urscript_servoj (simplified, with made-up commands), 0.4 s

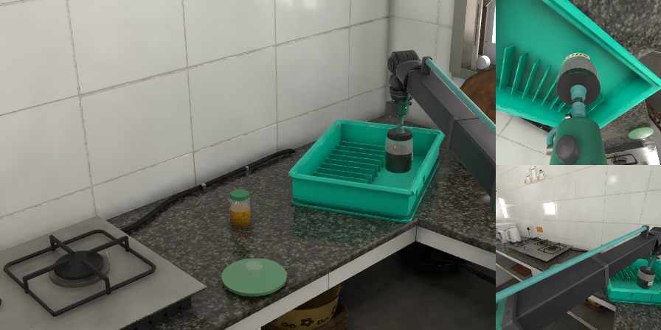R joints 74 99 200 241 0 -100 79, 297 -874 1061, 0 1 -100, -45 89 0, 0. Torso joints 603. Camera 550 1022 1793, 8 -91 -40, -100 -7 -3
servoj([1.2959, 1.7364, 0.200, 0.241, 0.0029, -1.7414, 1.3766])
rq_move(255)
set_torso([0.603])

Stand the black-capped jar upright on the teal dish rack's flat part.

servoj([1.3018, 1.6878, 0.197, 0.238, -0.0018, -1.6860, 1.3963])
